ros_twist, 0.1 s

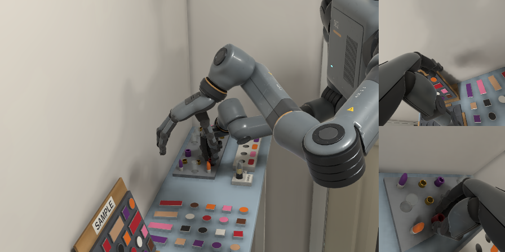R 429 -296 25, 0 0 -100, 41 -91 -1, 17, tips 17 30 124, 25 63 125, 6 64 125, -13 40 67. L 514 75 274, 0 0 -100, -100 0 0, 96, tips 17 13 122, 29 -106 123, 6 -107 125, -18 -107 121. Base. Camera 552 1168 821, -4 -91 -42, -100 6 -4

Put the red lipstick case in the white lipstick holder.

right_twist: {linear: {x: 0.000, y: 0.000, z: 0.000}, angular: {x: 0.00, y: 0.00, z: 0.00}}
right_gripper: {position: 0.000}
right_thumb: {thumb_x: 0.000, thumb_y: -0.018, thumb_z: 0.001}
right_index: {index_x: -0.001, index_y: -0.010, index_z: 0.000}
right_middle: {middle_x: 0.000, middle_y: 0.000, middle_z: 0.000}
right_ring: {ring_x: 0.000, ring_y: 0.000, ring_z: 0.000}
left_twist: {linear: {x: 0.000, y: 0.000, z: 0.000}, angular: {x: 0.00, y: 0.00, z: 0.00}}
left_gripper: {position: 0.096}
left_thumb: {thumb_x: 0.000, thumb_y: 0.000, thumb_z: 0.000}
left_index: {index_x: 0.000, index_y: 0.000, index_z: 0.000}
left_middle: {middle_x: 0.000, middle_y: 0.000, middle_z: 0.000}
left_ring: {ring_x: 0.000, ring_y: 0.000, ring_z: 0.000}
cmd_vel: {linear: {x: 0.000, y: 0.000}, angular: {z: 0.00}}
